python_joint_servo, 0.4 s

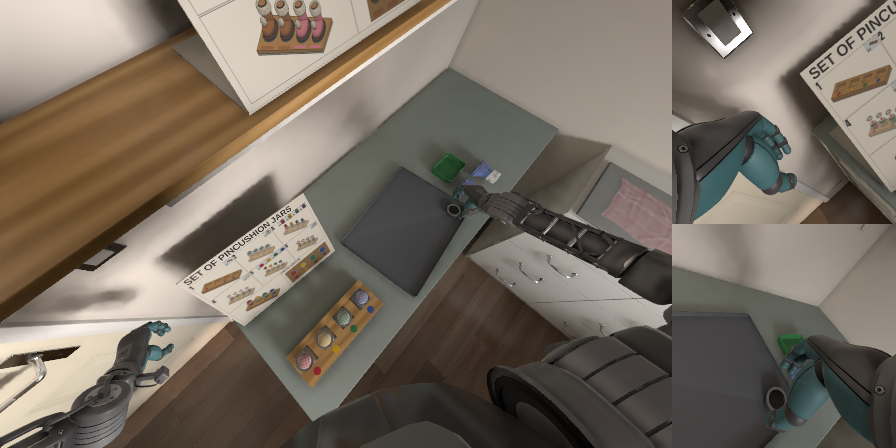R joints -39 75 3 100 30 -31 62, 406 -565 129, 1 0 -100, 92 -38 0, 66, tips 15 6 124, 24 87 125, 7 87 126, -10 40 66. L joints -23 118 -41 138 -12 -44 134, 296 428 209, 0 2 -100, -96 -28 -1, 29, tips 15 -25 124, 24 -69 125, 6 -69 126, -10 -40 66. Torso joints 613. Base. Head -19 69. Camera 213 -19 871, 34 -12 -93, -33 -94 0
right.servo_j([-0.674, 1.306, 0.058, 1.739, 0.531, -0.535, 1.079])
right.gripper.move(0.066)
right.move_thumb(0.015, 0.006, 0.124)
right.move_index(0.024, 0.087, 0.125)
right.move_middle(0.007, 0.087, 0.126)
right.move_ring(-0.010, 0.040, 0.066)
left.servo_j([-0.397, 2.054, -0.716, 2.410, -0.215, -0.776, 2.341])
left.gripper.move(0.029)
left.move_thumb(0.015, -0.025, 0.124)
left.move_index(0.024, -0.069, 0.125)
left.move_middle(0.006, -0.069, 0.126)
left.move_ring(-0.010, -0.040, 0.066)
torso.move(0.613)
base.move(0.000, 0.000, 0.000)
head.move(-0.335, 1.199)

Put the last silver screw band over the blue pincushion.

right.servo_j([-0.228, 1.239, -0.366, 1.401, 0.832, -0.333, 0.628])
right.move_index(0.024, 0.088, 0.125)
right.move_ring(-0.010, 0.041, 0.065)
left.servo_j([-0.400, 2.052, -0.713, 2.409, -0.214, -0.778, 2.339])
left.move_index(0.023, -0.069, 0.126)
head.move(-0.334, 1.199)
